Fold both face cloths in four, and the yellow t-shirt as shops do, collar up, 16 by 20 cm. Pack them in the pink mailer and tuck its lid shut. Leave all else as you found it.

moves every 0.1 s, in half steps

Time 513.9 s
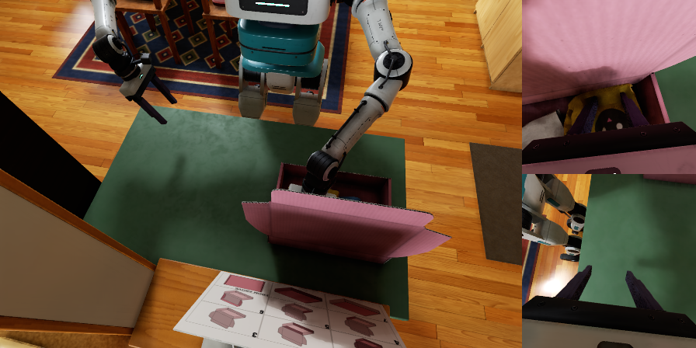C561 R408700423537593492476502403081e368630501 L515723318481590461404491525054e574640399

L488508504
L491508505
L488508504
L488506504
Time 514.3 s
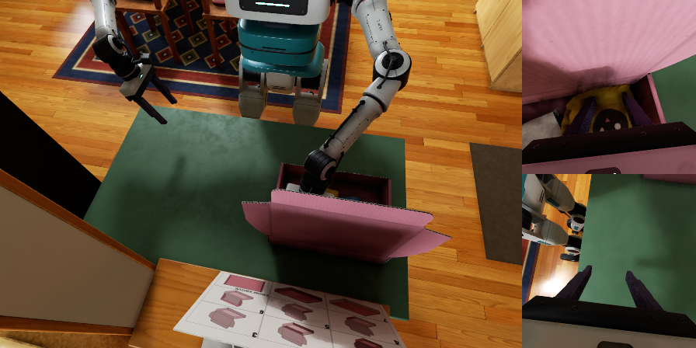C561 R408700423537593492476502403081e368630501 L513723318481590461404491525061e573640399

L492508503
hold
hold
hold
L500494503
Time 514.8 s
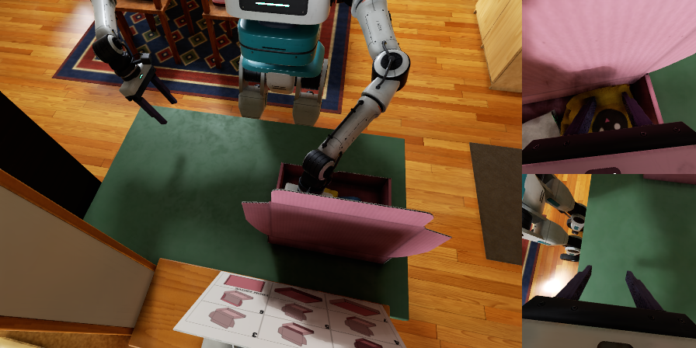C561 R408700423537593492476502403081e368630501 L512722319481590461404491525061e572640399

L498484507503500500503
L500468510
L504452518503500498517
L509446521508500494500
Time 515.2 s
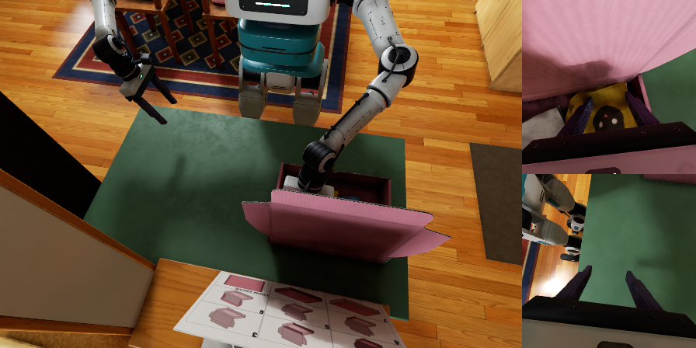C561 R408700423537593492476502403081e368630502 L513714322482591463404491525079e575636399

L514448524514498492516
L516450526515498490500
L518452526517498489506
L520456522520498487500
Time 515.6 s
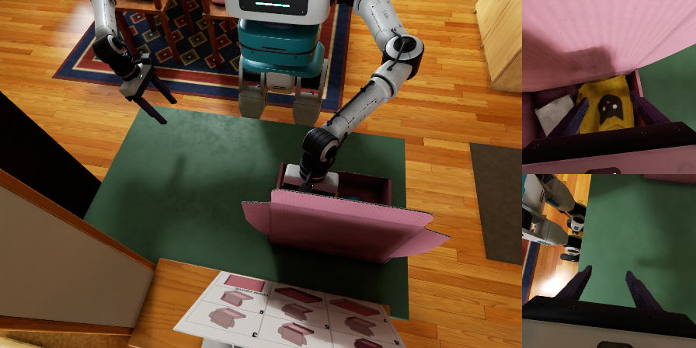C561 R408700423537593492476502403081e368630501 L517704327490596474403496523098e576629399

L516460518521498488500e468472498
L513470513515498490500
L509480508509498493500
L504490505
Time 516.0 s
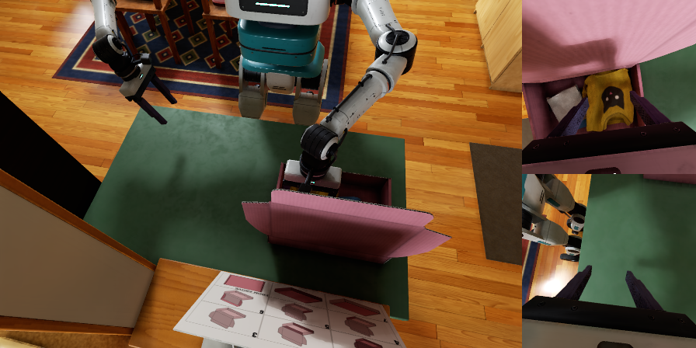C561 R408700423537593492476502403081e368630502 L519698330496599484402500521098e570625398

hold
hold
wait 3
L503502498
hold
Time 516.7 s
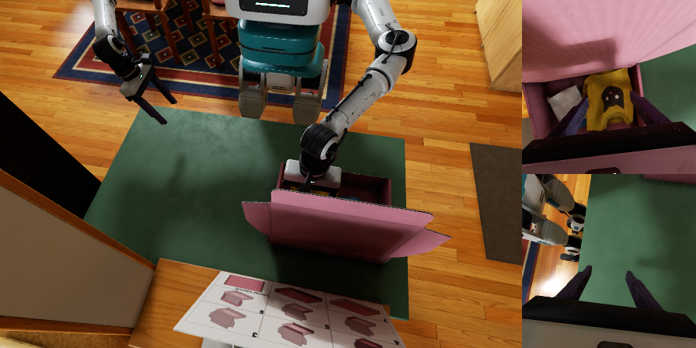C561 R408700423537593492476502403081e368630502 L519698330496599484402500521098e570625398

hold
hold
L495506507502500499485
L490514516503500495460
